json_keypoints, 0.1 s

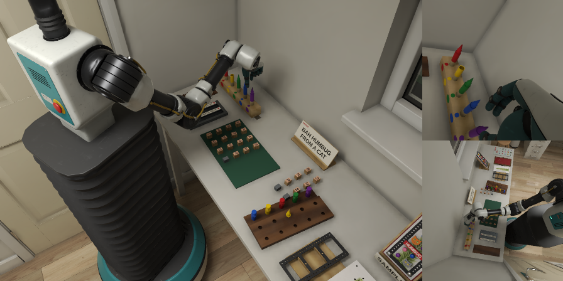R 604 -185 939, 2 3 -100, 92 39 3, 31, tips 15 23 124, 24 70 125, 6 69 125, -10 40 65, -21 39 59. Base. Camera -372 -825 1850, 50 45 -74, 61 -79 -7
{"arm": {"points": [601.9, -188.1, 1059.3, 580.4, -194.7, 938.7, 627.6, -174.5, 940.1], "thumb": [14.5, 23.3, 124.3], "index": [24.2, 70.0, 125.3], "middle": [6.3, 69.5, 125.4], "ring": [-10.3, 40.1, 65.3], "little": [-21.4, 39.2, 58.8]}, "base": [0.0, 0.0, 0.000]}

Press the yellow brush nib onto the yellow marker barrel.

{"arm": {"points": [568.8, -242.3, 1049.5, 545.2, -243.5, 929.1, 596.0, -235.8, 930.1], "thumb": [14.6, 23.4, 124.3], "index": [24.1, 70.3, 125.3], "middle": [6.3, 69.4, 125.4], "ring": [-10.4, 40.0, 65.9], "little": [-21.0, 39.2, 59.1]}}
